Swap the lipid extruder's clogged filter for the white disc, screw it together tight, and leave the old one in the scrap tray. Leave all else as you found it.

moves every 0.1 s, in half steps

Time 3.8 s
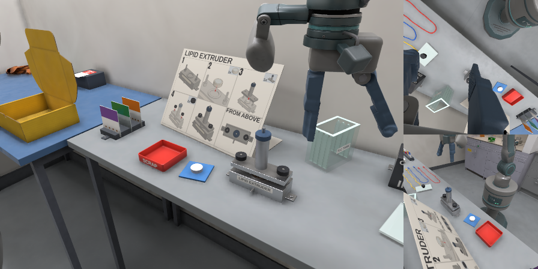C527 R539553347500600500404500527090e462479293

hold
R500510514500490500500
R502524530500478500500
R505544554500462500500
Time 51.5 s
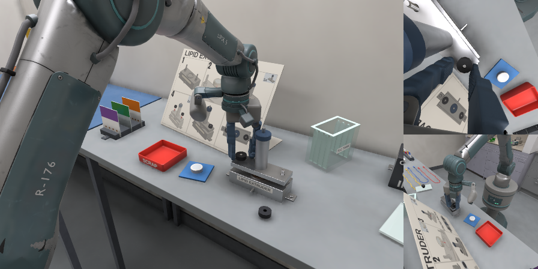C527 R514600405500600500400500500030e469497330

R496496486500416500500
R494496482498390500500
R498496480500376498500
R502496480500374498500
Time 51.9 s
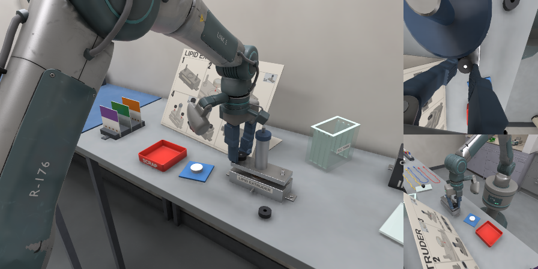C527 R513600402500600501427500432026e468496328

R506496482498374498500
R510496484498374498500
R514496488500374498500
R516496490500378498500
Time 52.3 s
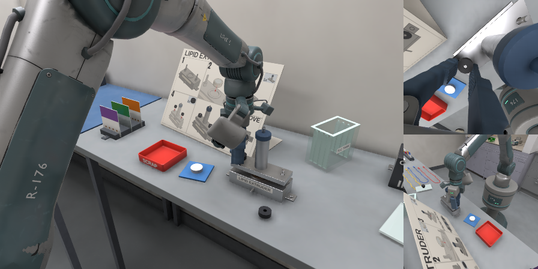C527 R515600399499600500505500400026e469495327

R516496496500398496500
R514496498500422496500
R508496502500456498500
hold
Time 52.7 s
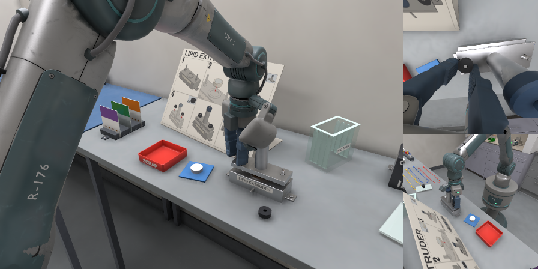C527 R517600398499600500549500413026e470495326

hold
hold
R500496502500526498510
R496496502500556498500
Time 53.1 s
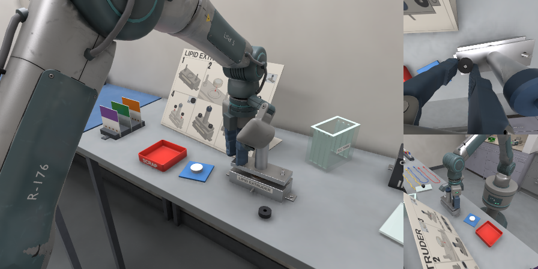C527 R517600398499600500541500409027e470495326

R490496502500590498500
R484496504500612498500
R480496508502626498500
R480496512502628500500
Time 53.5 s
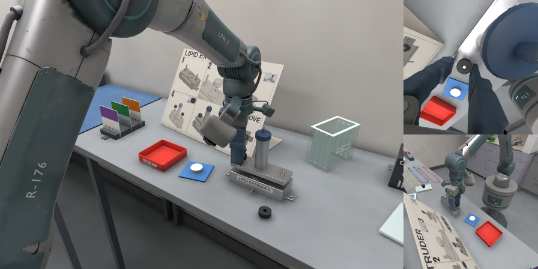C527 R514600400501600500466500406036e468495326

R486498516502626500500
R490498518500624502500
R496498520500624500500
R502496518502622500500
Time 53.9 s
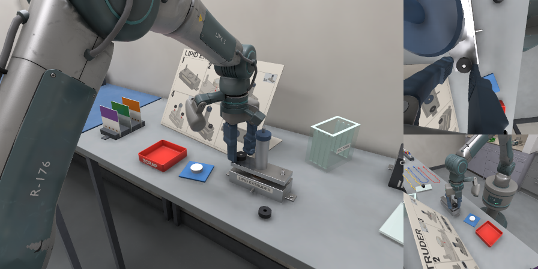C527 R513600403500600499411500455036e468496329

R504496514502604500500
R504498508502574500485
R502498500500518500500
R498498494500464500500
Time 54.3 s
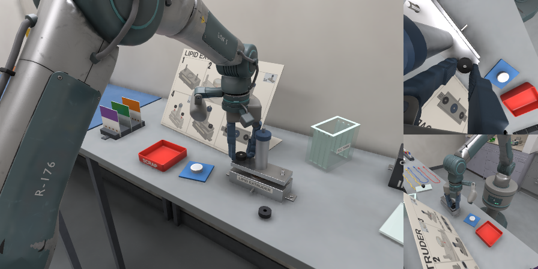C527 R514600405500600500400500500028e469497330

R494496488500416500500
R494496482500388500500
R498496480500376500500
R504496478500374498492
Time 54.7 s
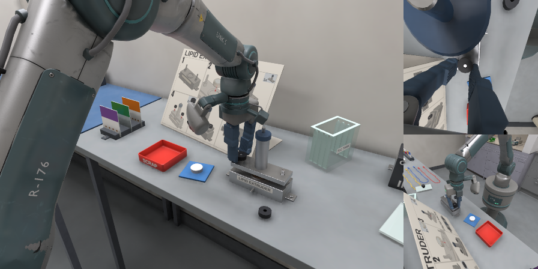C527 R513600402500600501427500432027e468496328

R508496480498374498500
R512496484498374498500
R516496488498374498500
R518496490500376498500
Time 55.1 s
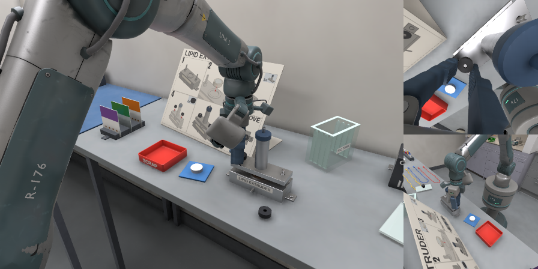C527 R514600399499600500494500400027e469495327

R518496496500396498500
R514496500500426496510
R508496502500482496509
R498496504502536498500
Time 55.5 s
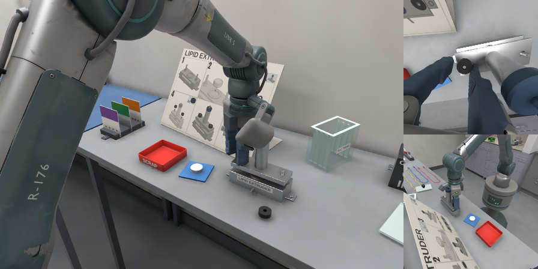C527 R517600398500600499539500408036e470495326

R486496504502584498500
R480496504502610500500
R478496508500624500500
R482496512500626500500
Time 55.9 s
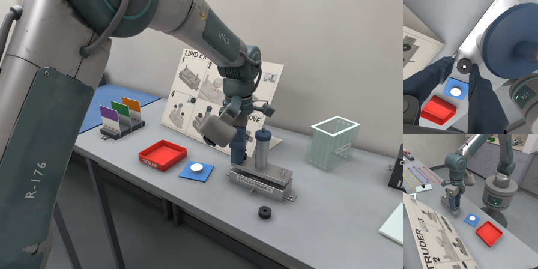C527 R514600400500600500466500406036e468495326

R486498514500626500500
R490498516502626500500
R496498518502626500500
R502496518502622500500
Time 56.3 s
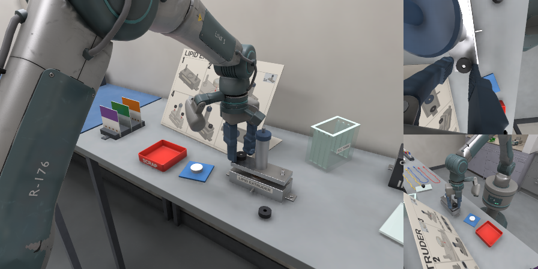C527 R513600403501600500406500465036e468496328

R504496516502602500500
R504498510502572500486
R502498502500518500500
R498498494500464500500
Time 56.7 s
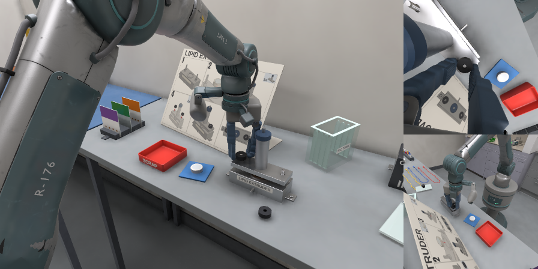C527 R514600405500600499400500500029e469497330

R494496486500416500500
R496496482500388500500
R498496480500376500500
R504496480500374500490
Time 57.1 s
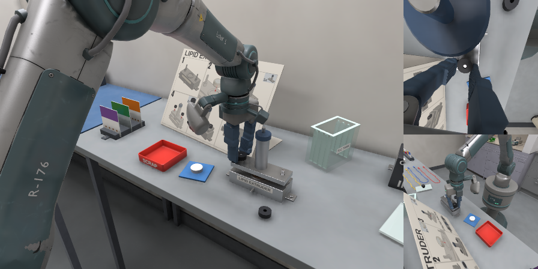C527 R513600402500600500427500431028e468496328

R508496482500374498500
R512496484500374498500
R516496488500374498500
R518496492500378498500
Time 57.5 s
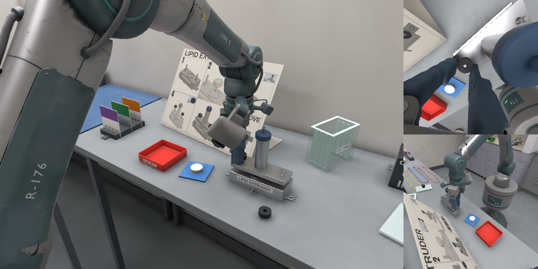C527 R515600399499600500505500400028e469495326

R516496496500398498500
R512496500500428498510
R506496502502482498508
R498496502502536498500
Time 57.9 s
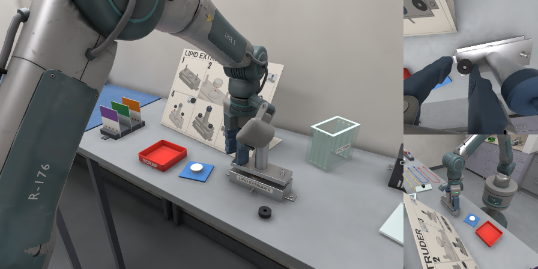C527 R517600399499600500540500408038e470495326

R486496502500584498500
R480496502500610498500
R480498508500624500500
R482498510502626500500
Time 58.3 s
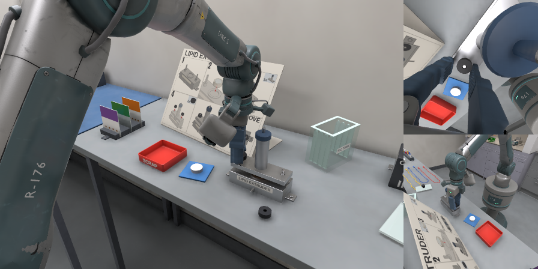C527 R514600400500600500466500406036e468494326

R486498514502626500500
R490498518502626500500
R496496520500626502500
R502498518500622502500
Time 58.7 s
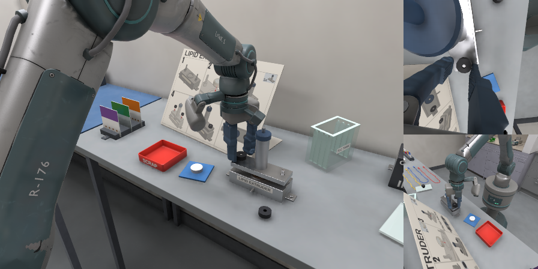C527 R513600403500600499406500465036e468496328

R504496514502602500500
R504498508502572500486
R502496502502518500500
R498498494500464500500
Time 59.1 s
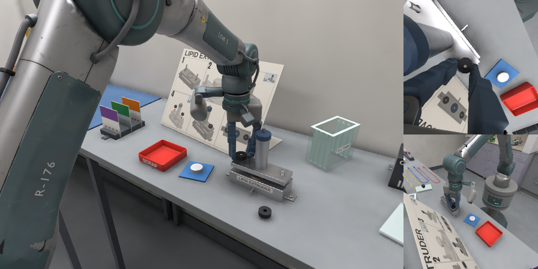C527 R514600405500600500400500500027e469497330

R494496488500416500500
R494496484500388500492
R498496480500376498500
R502496480500374498500
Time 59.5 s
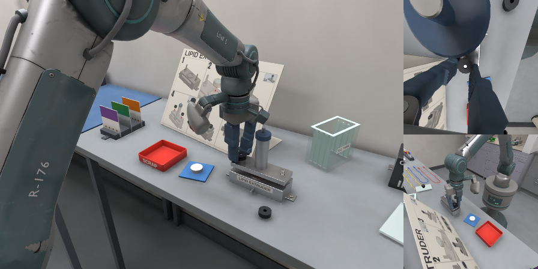C527 R513600402500600500420500440027e468496328

R506496482500374498500
R510496484498374498500
R514496488500374498500
R516496492500378498500
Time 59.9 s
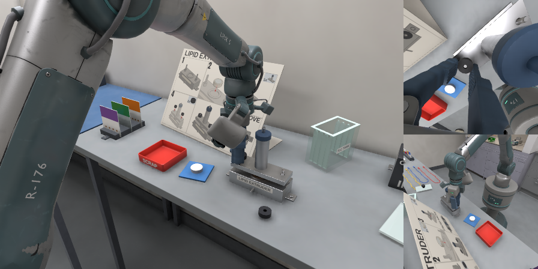C527 R515600399499600500505500400027e469495326

R516496496500398498500
R512496500500424498500
R508496502500458498500
R504496502500482498500
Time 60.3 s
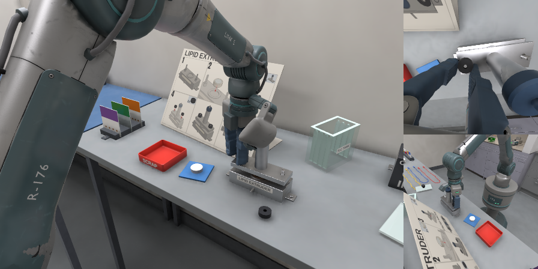C527 R517600398499600500549500413027e470495326

hold
hold
R498496502500528498510
R494496502500558498500
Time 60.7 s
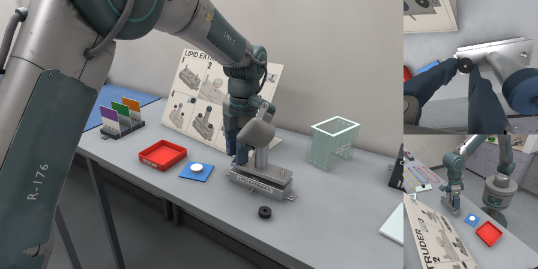C527 R517600398499600500541500409027e470495326

R490496504500590498500
R486496504500612498500
R480498508500626498500
R480498512502628500500
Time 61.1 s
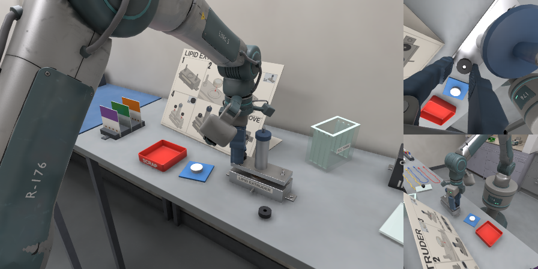C527 R514600400501600500466500406037e468495326

R486498516502626500500
R492496516502626500500
R496496518500626500500
R500498518500622502500
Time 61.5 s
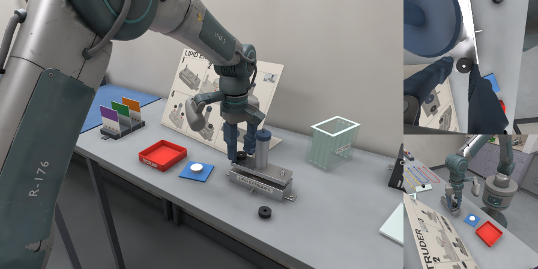C527 R513600403501600499406500465037e468496328

R504498516502602500500
R504498510502574500485
R502496500502518500500
R498496492500464500500
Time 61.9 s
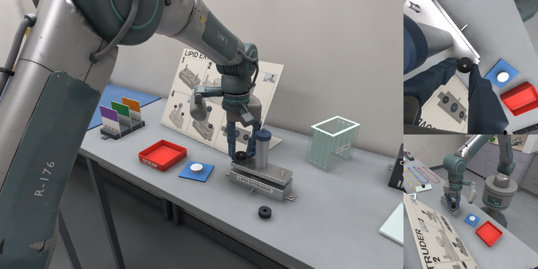C527 R514600405500600500400500504029e469497330

R494496486500416500500
R496496482500388500500
R498496480500376498500
R504496480500372498490
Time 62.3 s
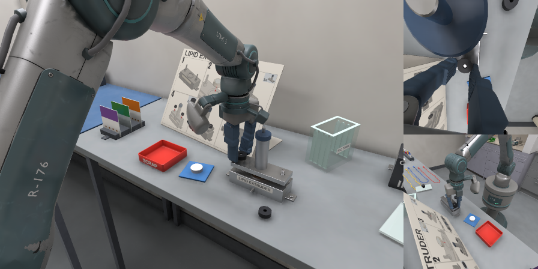C527 R513600402500600501420500440028e468496328

R508496482498372498500
R512496484498374498500
R516496488500374496500
R518496492500378496500
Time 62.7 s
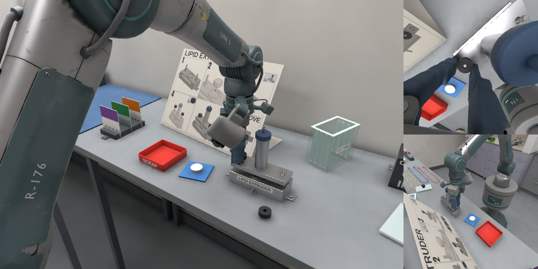C527 R515600399499600500505500400028e469495326

R516496496500396498500
R512496500500426498510
R506496502500480498508
R498496504502534496500
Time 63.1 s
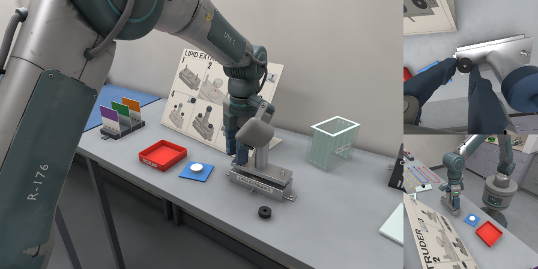C527 R517600398499600500540500408036e470495326

R490496504502584496500
R482496504500612498500
R478496508500624500500
R482498512502626500500
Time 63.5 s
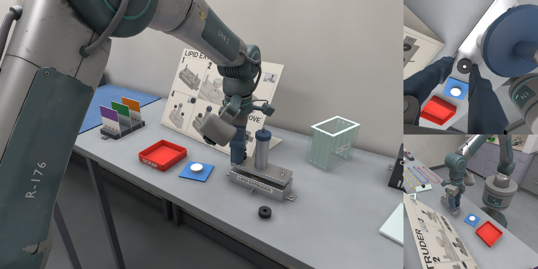C527 R515600399501600500477500403036e468495326

R486498514502626500500
R490498516502626502500
R496498518502626502500
R502498518500622500500
